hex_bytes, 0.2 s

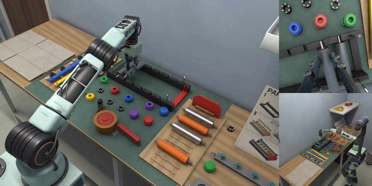R -28 837 1027, -1 100 1, -79 -1 61, 34. Base. Camera 924, 2 70 71, 100 -2 0

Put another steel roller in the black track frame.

7FC80F86E80B7FA7F2FED800800800
